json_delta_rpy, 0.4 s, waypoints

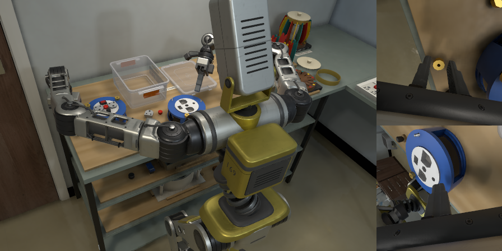R 440 -83 926, -52 48 -71, 52 -48 -70, 0. L 530 441 849, 0 0 -100, -37 -93 0, 30. Base. Camera -512 498 1705, 65 -38 -66, -44 -89 7

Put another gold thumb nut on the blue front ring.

{"right": {"position": {"x": 0.1, "y": 0.0, "z": -0.1}}, "left": {"position": {"x": 0.0, "y": 0.0, "z": 0.1}, "grip": 0.00}, "base": {"forward": 0.0, "left": -0.1, "turn_left": 0.0}}
